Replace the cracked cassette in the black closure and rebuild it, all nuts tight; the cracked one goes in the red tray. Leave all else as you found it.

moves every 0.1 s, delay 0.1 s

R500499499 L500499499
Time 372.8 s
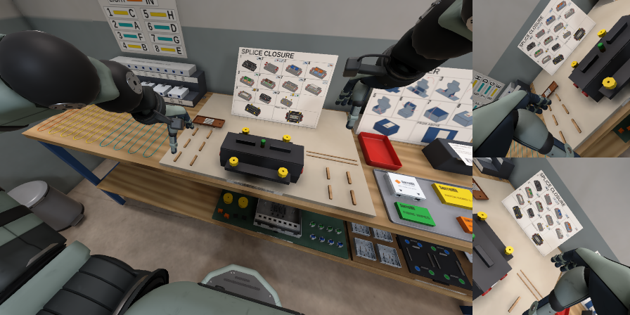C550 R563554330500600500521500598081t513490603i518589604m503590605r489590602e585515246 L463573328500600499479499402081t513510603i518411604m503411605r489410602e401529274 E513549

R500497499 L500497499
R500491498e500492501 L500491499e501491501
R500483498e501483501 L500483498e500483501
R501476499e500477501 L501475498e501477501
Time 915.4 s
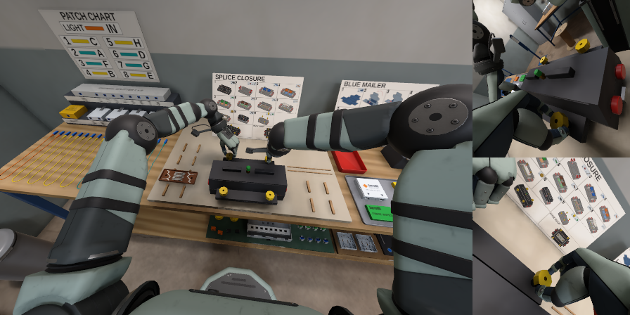C550 R531623353500600500522500597011t514524604i512559605m506538552r491537547e560531286 L491624358500600501417500555012t516478604i512443605m506463553r491464547e445557309 E506549

hold
Rt501520493i503483495 L500499498t496482494i504521493
Rt500510497i501491498 Lt498491498i502510498
Rt500499500i499500500 Lt501500500i499500500
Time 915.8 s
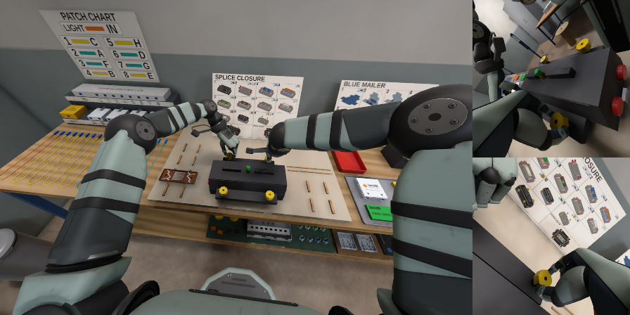C550 R532623353500600500522500597011t514524604i512559605m506538552r491537547e560531286 L491624358500600501416500555012t516478604i512443605m506463553r491464547e446556309 E506549

Ri500501500 Lt500501500i499500500
Li500499500
Rt500501500i500501500 Lt499500500
Rt500499500i500502500 Lt499501500i500499500
Rt500497500i500504500 Lt499505500i500496500m500500501r500500501
Ri500503500 Lt498505500i501495500m500501504r500501504
Ri500501500 Lt498503500i501497500m500500505r500501504
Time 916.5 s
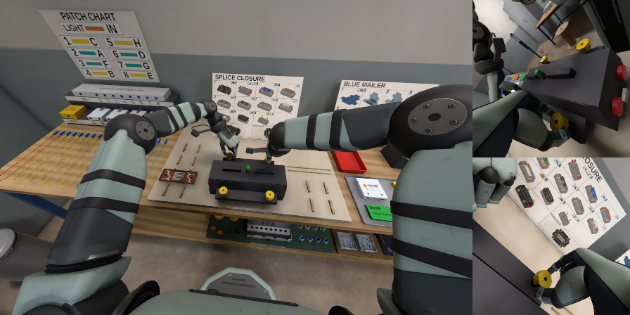C550 R532623353500600500522500597017t514521605i512562605m506538552r491537547e560531286 L491624357500600501416500555017t516481605i512440606m506463553r491464547e446556309 E506549

Rt499497500i500499500m500499504r500499504 Lt497501500i500500499m500500505r500501504
R500500499500499500500m500498506r500497505 L500499498500499500500i500501500m500500505r500501504
R499501500500497500500m500499506r500498505 L499498497499497500500
R500501500500486500500m500500505r500499504 L498498498499492500500m500500503r500501503
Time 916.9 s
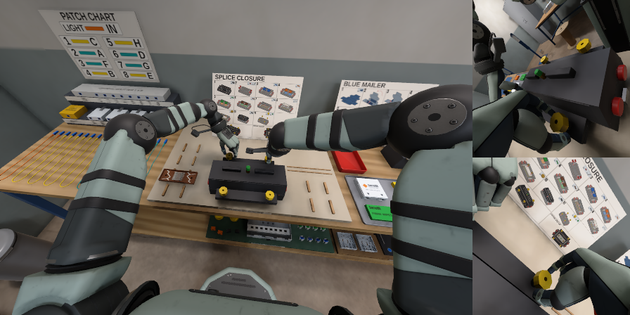C550 R531623353500600500521500598020t513517605i512563605m506536557r491534551e560532286 L491624357500600501416500554021t513484605i513438605m506463560r491465553e445556309 E506549

R500500500500470500500m500501504r500500504 L499498498500486500500t500499500
R501499499500458500500 L500499498500481500500
R502499499500452501500 L501499498500479500500
R501499500500449501500 L500499499500478500500
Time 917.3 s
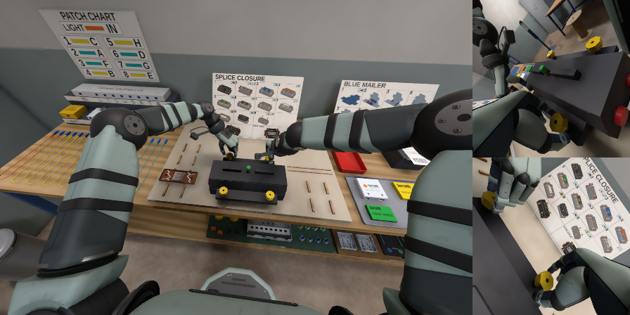C550 R531623353501600500476501597021t513517605i512563605m506537561r491534555e573533284 L491623357500600500406500535021t513484605i513438606m506463562r491466556e441549306 E506549

R500499500500448501500m500500501 L499499500500478500500
R500499500500448500500 L499499499500478500500
R500498500500449500500 L499499499500478500500
R500498499500449501500 L499499499500477500500
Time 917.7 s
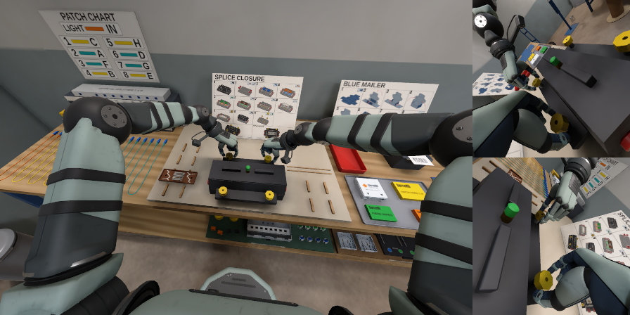C550 R531623354500600500422501563021t513517605i512563605m506537562r491534555e579537285 L491623357500600500400500507021t513484605i513438606m506463562r491466556e439544304 E506549

R500499499500449501500 L499499499500478500500
R500499499500449500500 L499499499501478500500
R499499498500448500500 L499499499501478500500
R499499498500453500500 L499499498500480500500e496494495
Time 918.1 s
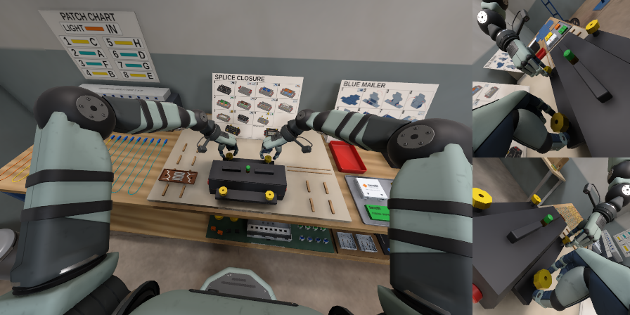C550 R531623354500600500400500494021t513517605i512563605m506537562r491534555e574548293 L491623357500600500403500475021t513484605i513438606m506463562r491466556e436538300 E506549

R500500498499461500500 L500499498500483500500
R500499497499474500500 L500499499500489500500
R500499497500488500500 L500499499500495500500
hold
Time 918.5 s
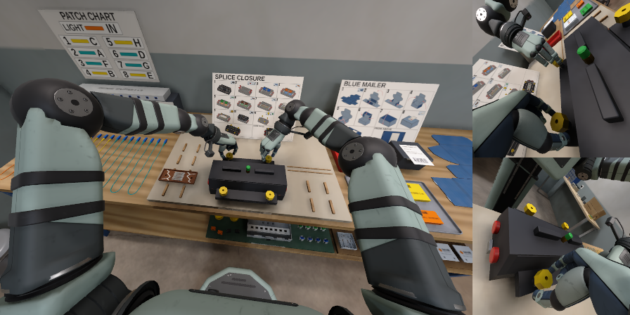C550 R531623354499600500419499441021t513517605i512563605m506537562r491534555e564563300 L491623357500600500412500452021t513484605i513438606m506463562r491466556e436535297 E506549

hold
hold
hold
hold
R500499497 L501500499
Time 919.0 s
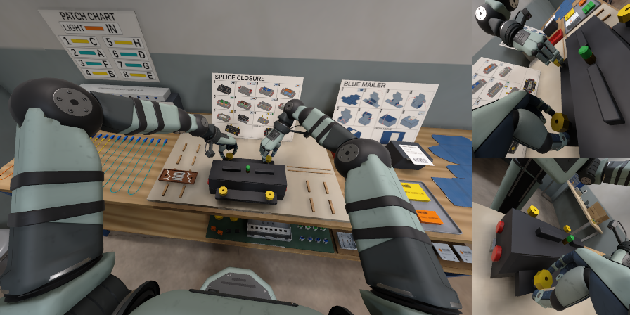C550 R531622354500600500420500439021t513517605i512563605m506537562r491534555e563564300 L491623357500600500413500451021t513484605i513438606m506463562r491466556e435535297 E506549

hold
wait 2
Rt500503500i501498500
Rt500506500i501495500
R500499497500501500500
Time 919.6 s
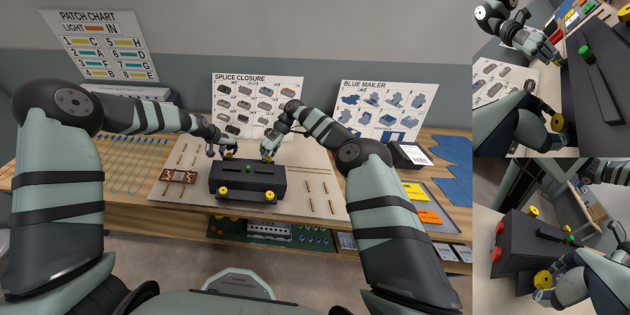C550 R531622354500600500420500440019t513518605i513562605m506537562r491534555e563564300 L491623357500600500413500451021t513484605i513438606m506463562r491466556e436535298 E506549

Rt500505500i500498500
R501499498t500502500i500501500
R501499498500501500500t501508498i501493499m500500499
R500499498500502500500t501515495i502484496m500500497r500500497
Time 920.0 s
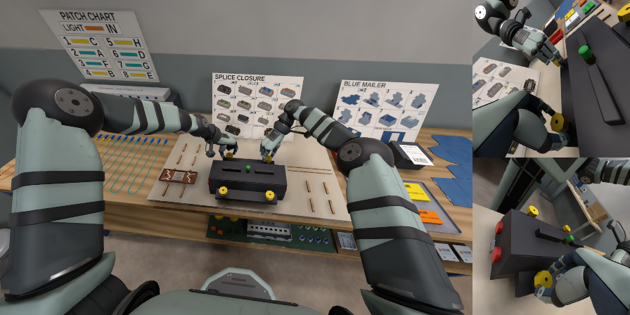C550 R531622354500600500420500440014t513522605i513561605m506537562r491534555e564563300 L491623357500600500413500451021t513484605i513438606m506463562r491466556e436535298 E506549

R500499498500504500500t502520493i503478493
R500499498500514500500m500500497
R501499498500524499500t502520493i503479493m500500497r500500498
R501499498501531500500i502479493r500500498
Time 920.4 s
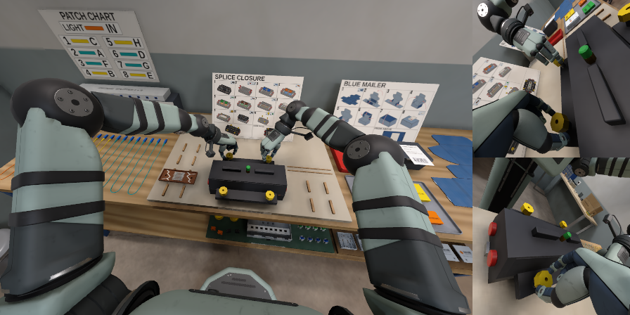C550 R531622354500600500410500457011t512524604i514558605m506537558r491534552e568558298 L491623357500600500413500451021t513484605i513438606m506463562r491466556e436535298 E506549

R501499498501534500500m500500497r500500498
R501499498500535500500
R500500499500534500500t504520493m500500498r500501498e518480486
R500500499500534500500m500500498
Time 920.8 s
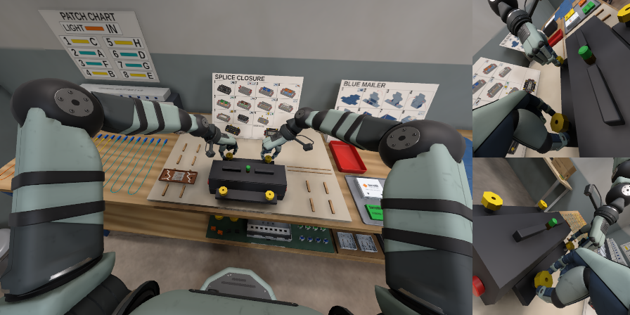C550 R531622354500600500400500499011t512524604i513558605m506537556r491534550e573548293 L491623357500600500413500451021t513484605i513438606m506463562r491466556e436535298 E506549

R501500499501534500500
R500500499501535500500m500501498r500501498
R500500499500535500500
R500500499500535500500
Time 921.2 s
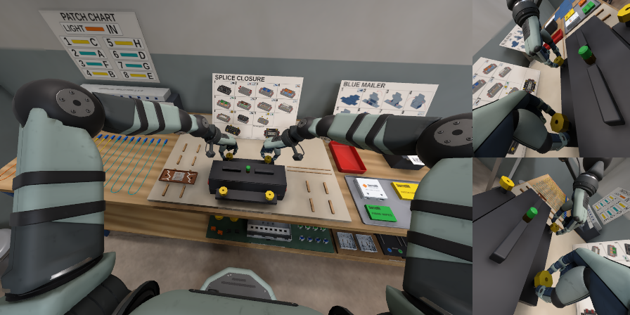C550 R531623354500600500415500553012t513524604i513558605m506538553r491536548e580539286 L491624357500600500413500451021t513484605i513438606m506463562r491466556e436535298 E506549

R500500499500534500500
R500500499501534499500
R500500499500535499500
R500500499500535500500
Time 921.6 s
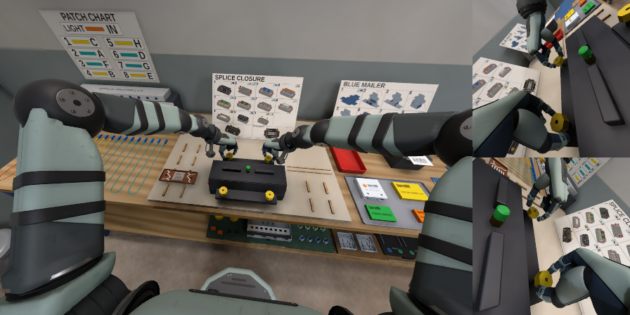C550 R531623353500600500450500587012t513524604i513558605m506538553r491536547e577534284 L491624357500600500413500451021t513484605i513438606m506463562r491466556e436535298 E506549

R500501499500535500500
R500501499501535500500
R500500499501533500500
R501500499500525500500
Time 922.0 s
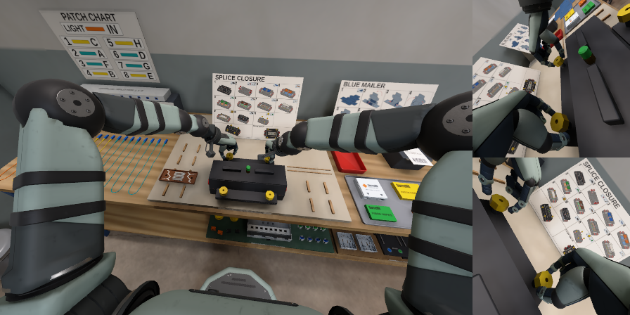C550 R531623353500600501492499600012t510524604i514558605m506538553r491536547e569532284 L491624357500600500413500451021t513484605i513438606m506463562r491466556e436535298 E506549

R501500499500496500500t508520493
hold
hold
hold
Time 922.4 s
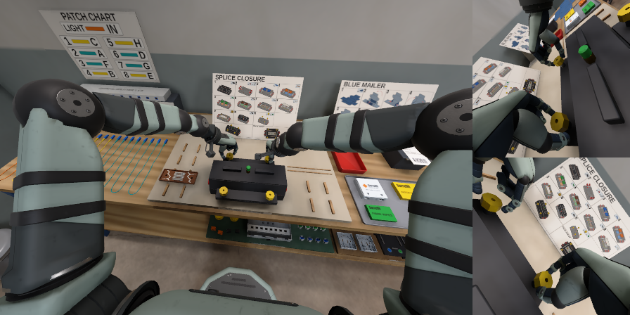C550 R531623353499600501494499600012t512523604i514558605m506538553r491536547e567531284 L491624357500600500413500451021t513484605i513438606m506463562r491466556e435535298 E506549

hold
Rt505517495i501484496
Rt502507499i500494499
Rt500499500i501500500
Ri501500500
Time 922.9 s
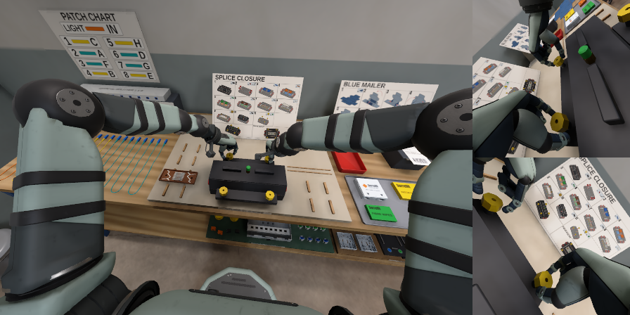C550 R531623353500600501493499600013t511523604i513558605m506538553r491536547e567531284 L491624357500600500413500451021t513484605i513438606m506463562r491466556e436535298 E506549

R500500499t501499500i500501500
hold
Rt501498500i500502500
Rt501497500i500503500
Rt500497500
Rt500496500i499501500m500499504r500499503
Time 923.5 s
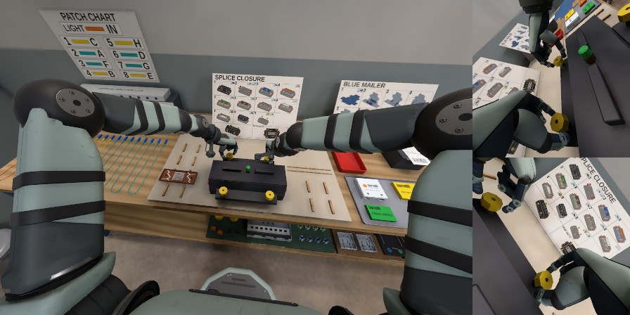C550 R531623353500600501494499600018t512519604i514562605m506538553r491536547e567531284 L491624357500600500413500451021t513484605i513438606m506463562r491466556e436535298 E506549

Rm500498506r500499504
R500499499500499500500m500499506r500499504
R501500500499494500500t501500500m500500505r500499505
R501500500499478500500
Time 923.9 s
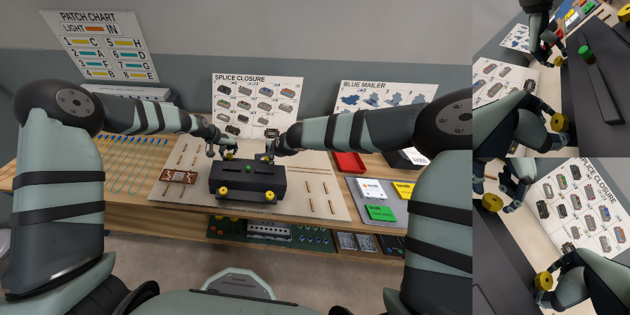C550 R531623353500600500492500600021t512516604i513562605m506536559r491535551e567531284 L491624357500600500413500451021t513484605i513438606m506463562r491466556e436535298 E506549

R501500499500460500500m500500502r500499503
R501499499500449500500
R502498500500447500500m500500501
R501498500500446501500
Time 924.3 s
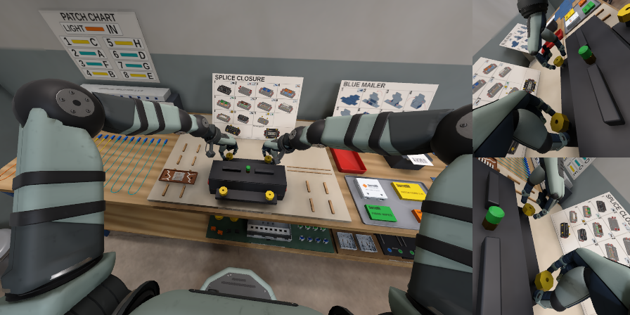C550 R531623353501600499439501580020t513517604i513562605m506536562r491533555e576534284 L491624357500600500413500451021t513484605i513438606m506463562r491466556e435535298 E506549

R499498500500446501500
R499499499500447501500
R499499499500449500500
R501499498500466500500
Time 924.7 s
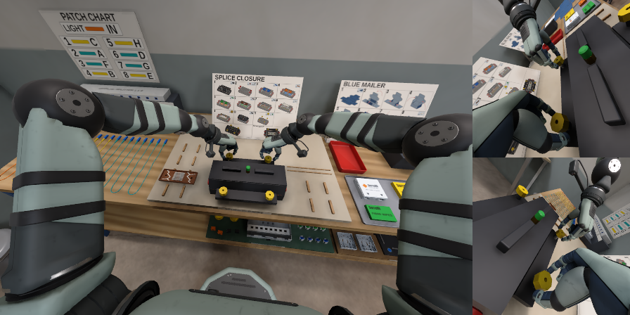C550 R531623354500600500401500515020t513517604i513562605m506536562r491533555e577543289 L491624357500600500413500451021t513484605i513438606m506463562r491466556e436535298 E506549

R500499498500486500500
R500499497
hold
L500499499500501500500
